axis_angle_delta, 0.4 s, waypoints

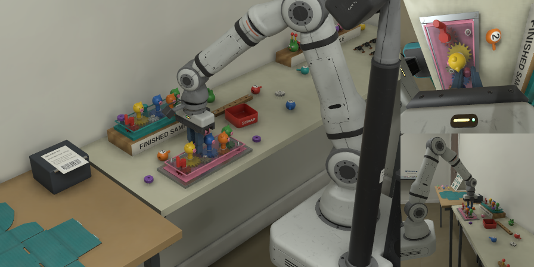R 467 178 40, 1 0 -100, 100 1 1, 17. Camera -601 1118 945, 64 -57 -52, -68 -73 -3

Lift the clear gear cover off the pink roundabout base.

position: -0.1 0.4 8.6; rotation: 0.09 -0.01 -1.00 5.0; gripper: 0.0
